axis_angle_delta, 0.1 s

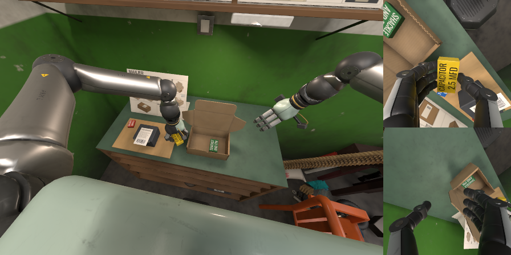R 559 -248 1058, 10 32 -94, -73 66 15, 65, tips 0 -42 145, 23 41 147, 0 41 147, -23 41 147. L 463 163 934, 3 -2 -100, -68 74 -4, 35, tips 0 27 145, 23 -25 147, 0 -25 146, -23 -25 146. Base. Head 11 54. Camera 127 14 1531, 57 12 -82, 20 -98 0

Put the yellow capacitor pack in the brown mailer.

right position: 0.0 0.0 0.0; rotation: 0.91 -0.40 0.10 0.1; gripper: 6.5; thumb: 0.0 0.0 0.0; index: 0.0 0.0 0.0; middle: 0.0 0.0 0.0; ring: 0.0 0.1 0.0
left position: 2.2 -6.0 0.0; rotation: 0.00 0.00 -1.00 18.5; gripper: 2.0; thumb: 0.0 -1.3 -0.3; index: 0.0 0.7 -0.2; middle: 0.0 0.7 -0.2; ring: 0.0 0.7 -0.2
base: 0.0 0.0 0.0
